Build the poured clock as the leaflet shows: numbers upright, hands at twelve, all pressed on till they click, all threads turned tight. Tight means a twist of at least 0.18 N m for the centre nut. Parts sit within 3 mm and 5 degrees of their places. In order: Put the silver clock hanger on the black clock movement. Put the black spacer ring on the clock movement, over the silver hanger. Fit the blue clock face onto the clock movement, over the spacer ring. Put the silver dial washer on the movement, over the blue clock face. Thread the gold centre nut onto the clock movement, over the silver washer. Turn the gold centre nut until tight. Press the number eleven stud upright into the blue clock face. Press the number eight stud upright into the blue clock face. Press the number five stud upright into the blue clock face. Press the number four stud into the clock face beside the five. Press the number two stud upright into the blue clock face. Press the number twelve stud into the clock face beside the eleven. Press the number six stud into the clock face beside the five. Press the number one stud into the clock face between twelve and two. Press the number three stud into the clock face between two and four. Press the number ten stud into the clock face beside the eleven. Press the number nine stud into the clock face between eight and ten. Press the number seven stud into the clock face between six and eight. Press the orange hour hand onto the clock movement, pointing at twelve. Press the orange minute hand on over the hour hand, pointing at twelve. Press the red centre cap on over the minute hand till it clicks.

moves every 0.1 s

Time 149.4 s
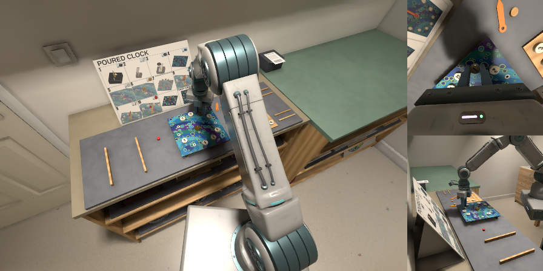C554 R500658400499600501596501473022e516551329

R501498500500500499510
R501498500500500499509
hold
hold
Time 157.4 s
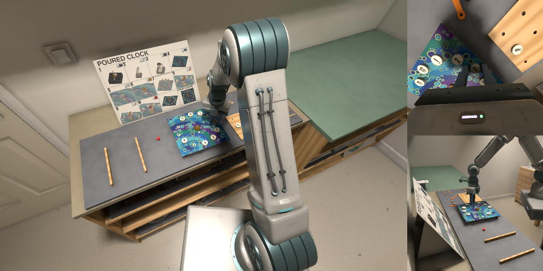C554 R517658387500600501595501469031e524540322

R505488500500499500500
R512478501500497500500
R530481502500491500500
R547492502499485500500
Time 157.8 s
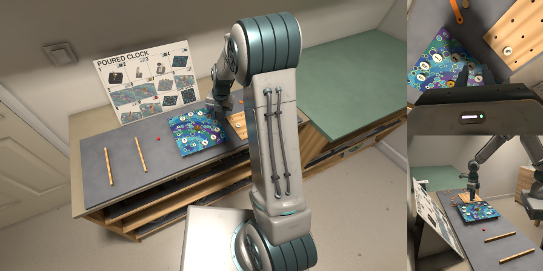C554 R520652387500600501596501472031e528537320

R558500503499481500500e529499504
R559501504500481500503
R558502503500481500500
R558502504500481500500
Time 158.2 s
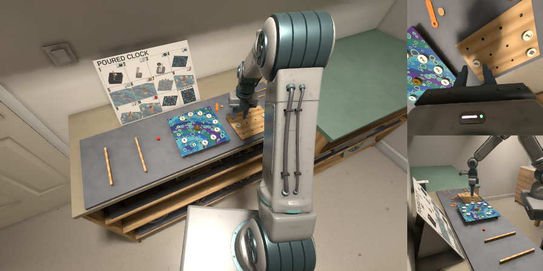C554 R546652388500600501600500501034e541537322

R559502504499481500500
R558502503500482500500
R558502503500482500500
R555504503500482500500
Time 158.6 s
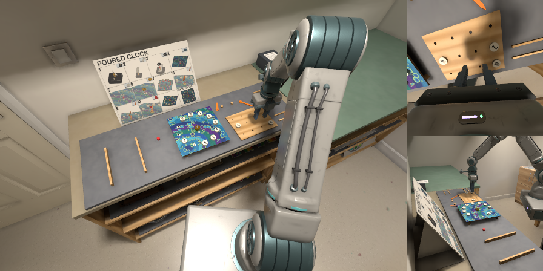C554 R571653389500600500596500527034e555540323

R543509503500486500500
R527515502500491500500
R512511501
R504505500
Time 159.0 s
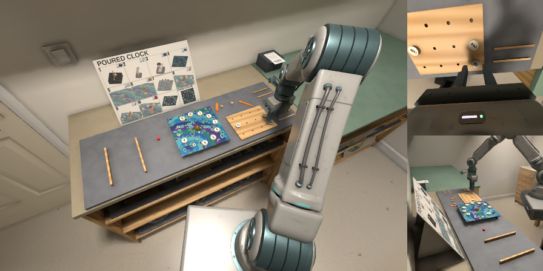C554 R583657390500600500591500541034e563544326

hold
hold
hold
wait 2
R500508500
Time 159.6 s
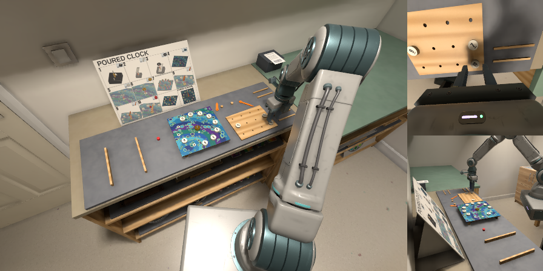C554 R584657390500600500591500541034e563544326

R500517500
R500518499
R500512500
R500505500
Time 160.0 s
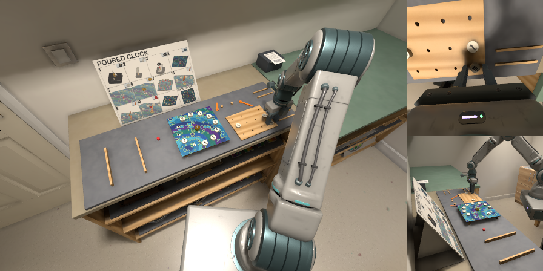C554 R584663390500600500591500541034e564547328

hold
hold
R500500500500499500481
hold
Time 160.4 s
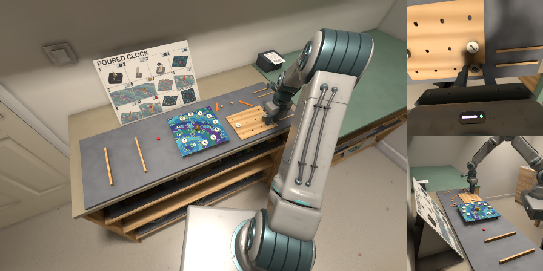C554 R584664390500600500591500541023e564547329

R500500500500500500500
hold
hold
R500500500500500500504
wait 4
R500487500
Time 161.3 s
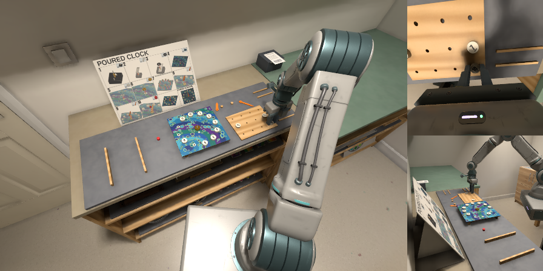C554 R584663390500600500591500541022e564547328

R499472500
R495457500500501500500
R488454499500502500500
R471468498500505500500
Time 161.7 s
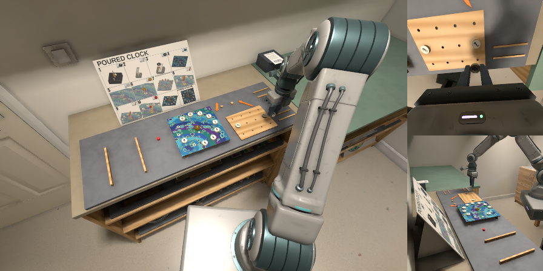C554 R580647390500600501592500539022e561540322

R455486495500509500500
R445497495499511500500
R444499495499511500500
R444500495500511500500
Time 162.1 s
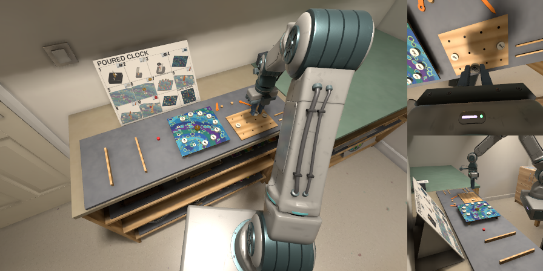C554 R561645388500600500596500527022e550535319

R444500495500511500500
R444500495500511500500
R444500495500511500500
R444500495500511500500
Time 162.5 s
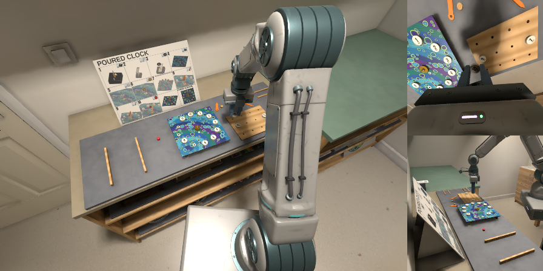C554 R538645387500600500599500511022e538534317

R444500495500511500500
R444500495500511500500
R444500495500511500500
R444500495500511500500
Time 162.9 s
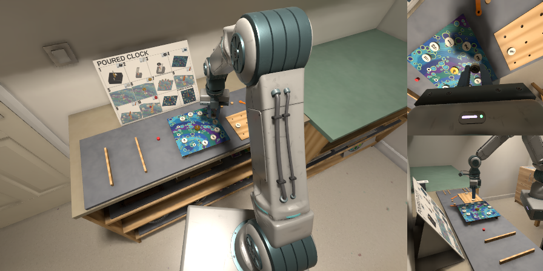C554 R512645384500600500600500493022e527535316

R444500495500511500500
R444500495500511500500
R445500495500511501500
R449501495500511501500
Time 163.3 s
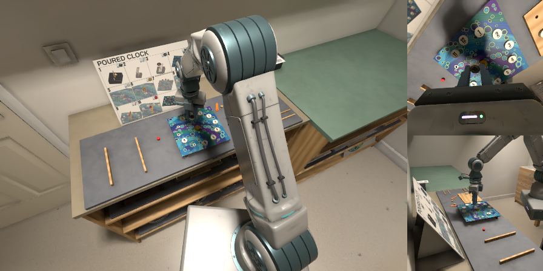C554 R489645382500600500597500477022e516537315

R454501496500509500500
R465504497500507500500
R476508498501505500500
R489509499
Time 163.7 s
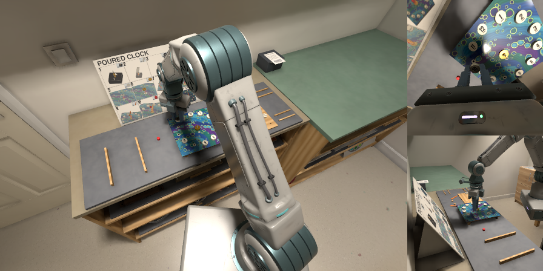C554 R475648381500600500595500468022e508541315

R496507499
R500504500
hold
hold
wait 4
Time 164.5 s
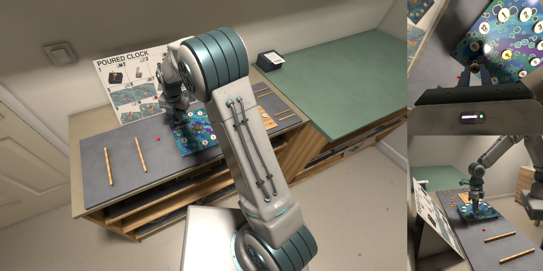C554 R475649381500600500595500468022e507542316

R500506500500502500500
R500513499500504500500
R499517499
R499516500501501501500
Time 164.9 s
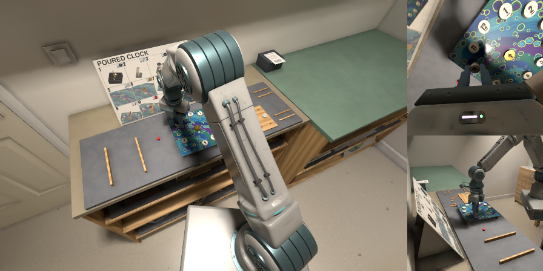C554 R475653381500600500594500465022e505544317

R500513500
R501510500
R500509500
R500508500
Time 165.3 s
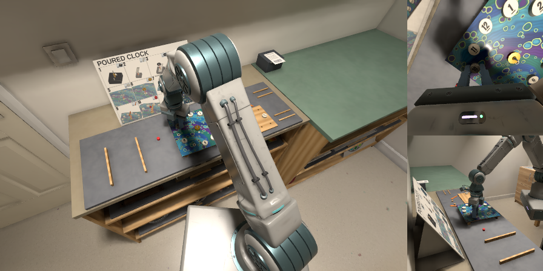C554 R475658382499600501594501465022e505546319

R500508500
R500511500
hold
R500509500
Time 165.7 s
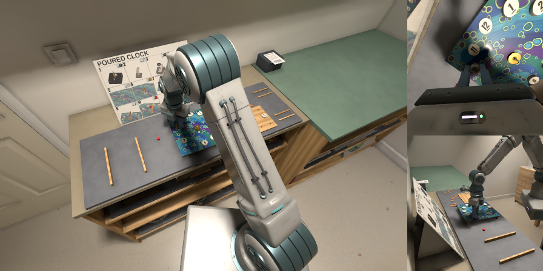C554 R475659382499600501594501465022e504546320

R500504500
R500499500
R500498500
hold
hold
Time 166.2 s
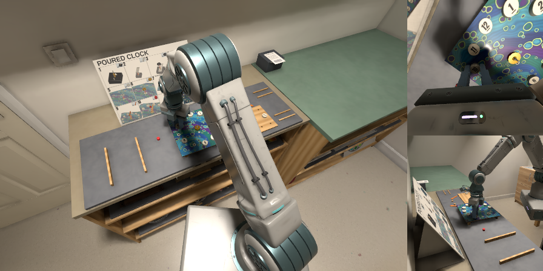C554 R475658381499600501594501465022e505546319

R500498500500500500510
R500498500500500500509
hold
hold
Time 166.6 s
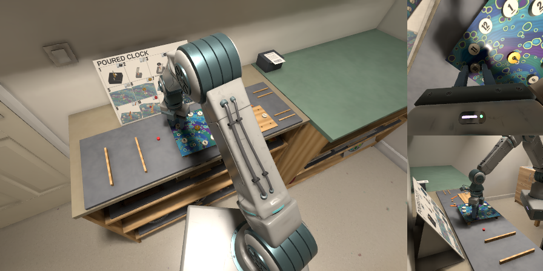C554 R475658381499600501594501465031e505545319

R501493500
R501479500
R512472501500496500500
R532477502500490500500
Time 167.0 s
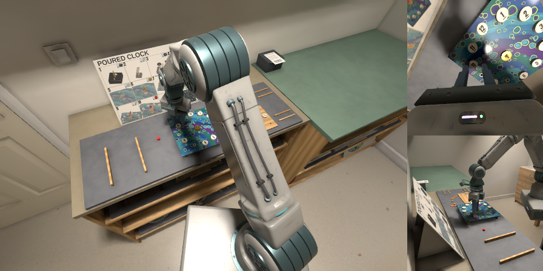C554 R478650382499600501595501468031e507542317

R549487504499485500500
R557494505499482500500
R558498505499481500503
R558500504500481500500e528492501
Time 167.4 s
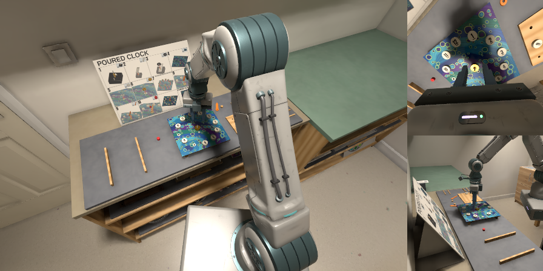C554 R498648383499600500599501490034e520537317

R558500504500481500500
R557500504500481499500
R558500505500481499500
R558500504499481500500
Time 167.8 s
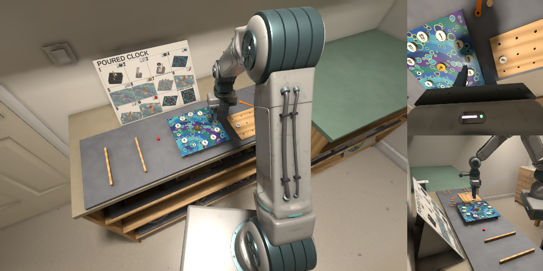C554 R525648385500600500598500520034e532535317

R556504504499481500500
R552511504500482500500
R539519503500487500500
R520524501
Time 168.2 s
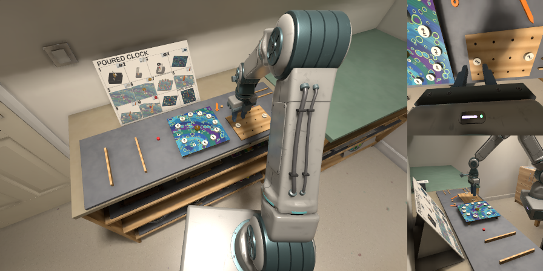C554 R543653386499600500591501541034e543536320

R506521500
R500512500
hold
hold
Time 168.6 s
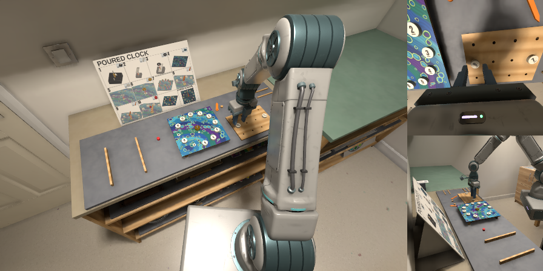C554 R544657386500600500591500541034e544539323

hold
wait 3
R500508499
R500516499500499500500
R501517500
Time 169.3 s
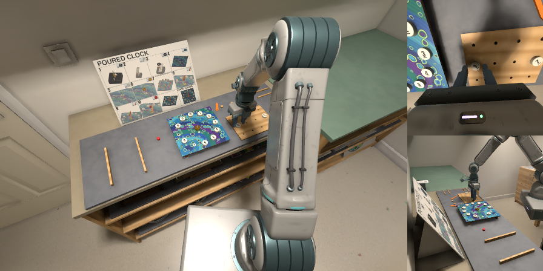C554 R544662386500600500591500542034e544540325

R500512501
R500506500
hold
hold
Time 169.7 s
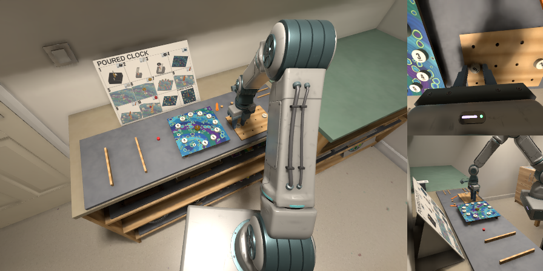C554 R544664386500600500591500542034e544542327

R500499500500500500481
hold
R500500500
hold
hold
R500500500500500500504
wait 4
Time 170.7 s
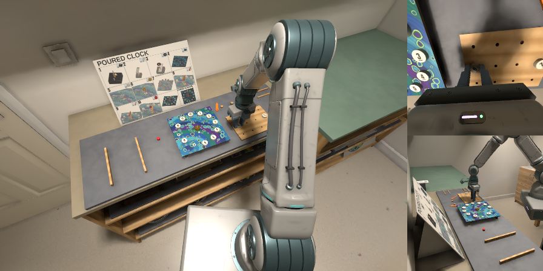C554 R544664386500600500591500542022e544542327

R500487500
R500473500
R497459499501501500500
R491456498500502500500
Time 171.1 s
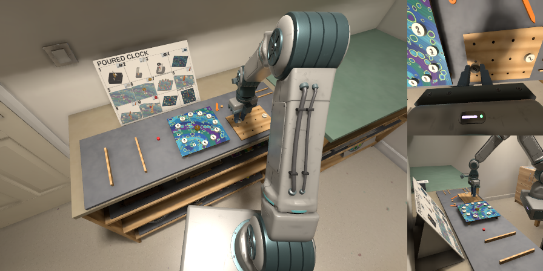C554 R543652386500600501591500541022e544537321

R475467494500508500500
R459484490499515500500
R449496487499519499500
R447499487500519499500
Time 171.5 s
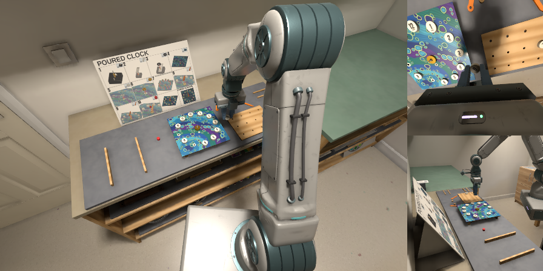C554 R526645382501600500598500521022e536533315

R448500487500518500500
R448500487500518501500
R448501487500518500500
R448500487500518500500
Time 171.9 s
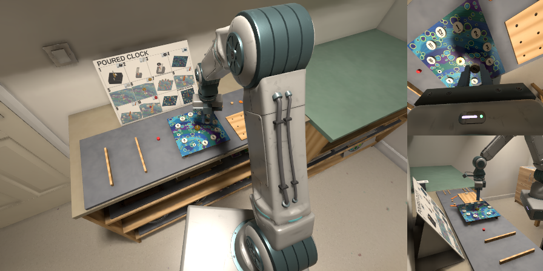C554 R505646377500600500600500495022e525532312

R448500487500518500500
R449500488500518500500
R453501489500517500500
R458501489500515500500
